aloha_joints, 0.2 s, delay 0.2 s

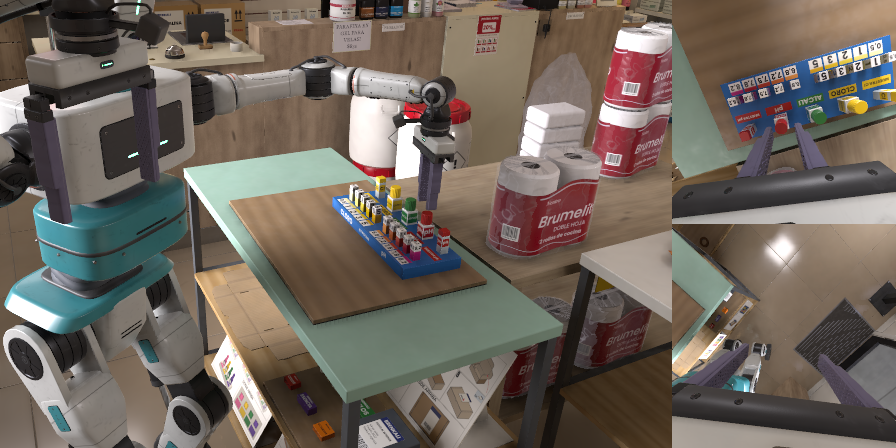R joints -20 141 44 74 -45 111 -158, 410 -332 457, 0 0 -100, 0 -100 0, 128. L joints 94 64 -91 66 -89 93 -133, 502 520 133, 0 -1 -100, -71 71 0, 40. Torso joints 342. Base. Camera 986 -835 788, -42 79 -45, 87 49 3
[1.637, 1.125, -1.587, 1.158, -1.555, 1.621, -2.321, 0.31, -0.349, 2.469, 0.766, 1.298, -0.781, 1.930, -2.753, 1.00, 0.342, 0.000, 0.000, 0.000]

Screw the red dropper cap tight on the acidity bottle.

[1.647, 1.226, -1.583, 1.236, -1.565, 1.635, -1.635, 0.31, -0.350, 2.470, 0.767, 1.294, -0.781, 1.931, -2.754, 1.00, 0.341, 0.000, 0.000, 0.000]
